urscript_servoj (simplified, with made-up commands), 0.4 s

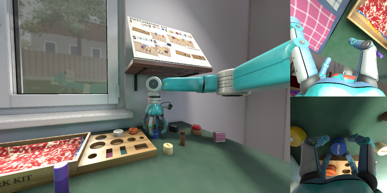R joints 62 68 -54 98 -96 91 101, 488 -351 812, 0 -1 -100, -52 86 0, 62, tips 0 -38 123, 38 0 123, 0 38 123, -37 0 123. L joints 88 67 -58 108 -77 102 35, 441 251 968, 0 1 -100, 88 -47 0, 67, tips 0 40 124, 96 0 109, 0 -40 123, -96 0 109. Torso joints 328. Base. Head -36 2. Camera 152 -53 987, 81 -59 -4, -59 -81 0
right: servoj([1.0888, 1.1822, -0.9387, 1.7079, -1.6707, 1.5950, 1.7594])
right: rq_move(129)
right: set_thumb([0.000, -0.038, 0.123])
right: set_index([0.038, 0.000, 0.123])
right: set_middle([0.000, 0.038, 0.123])
right: set_ring([-0.037, 0.000, 0.123])
left: servoj([1.5394, 1.1638, -1.0193, 1.8847, -1.3438, 1.7794, 0.6071])
left: rq_move(121)
left: set_thumb([0.000, 0.040, 0.124])
left: set_index([0.096, 0.000, 0.109])
left: set_middle([0.000, -0.040, 0.123])
left: set_ring([-0.096, 0.000, 0.109])
set_torso([0.328])
set_base([0.000, 0.000, 0.0000])
set_head([-0.6273, 0.0350])

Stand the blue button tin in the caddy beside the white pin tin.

right: servoj([1.0915, 1.1801, -0.9389, 1.7052, -1.6705, 1.5969, 1.7591])
right: rq_move(148)
right: set_thumb([0.000, -0.033, 0.123])
right: set_index([0.033, 0.000, 0.123])
right: set_middle([0.000, 0.033, 0.123])
right: set_ring([-0.032, 0.000, 0.123])
left: set_ring([-0.096, 0.000, 0.108])
